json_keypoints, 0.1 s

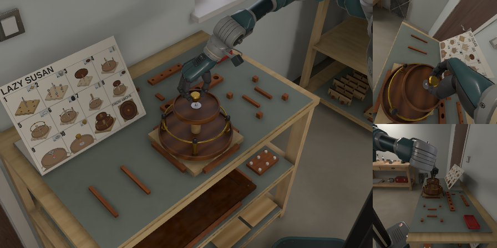R 526 -198 218, 1 0 -100, 92 38 1, 26, tips 14 25 124, 23 66 126, 6 67 125, -10 43 56, -22 41 51. Base. Camera 511 788 1066, 3 -71 -70, -100 -4 0
{"arm": {"points": [524.5, -198.3, 337.6, 504.2, -207.0, 217.4, 547.0, -189.3, 217.8], "thumb": [13.9, 25.2, 124.0], "index": [23.3, 66.5, 125.6], "middle": [6.1, 66.7, 125.2], "ring": [-10.3, 43.0, 56.1], "little": [-21.6, 41.4, 51.4]}, "base": [0.0, 0.0, 0.000]}

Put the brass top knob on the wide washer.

{"arm": {"points": [522.7, -199.9, 334.2, 509.4, -207.0, 214.1, 538.0, -193.3, 214.3], "thumb": [15.8, 44.3, 119.0], "index": [21.6, 53.8, 121.8], "middle": [6.0, 59.5, 122.8], "ring": [-10.6, 42.6, 55.6], "little": [-21.2, 41.4, 51.4]}}
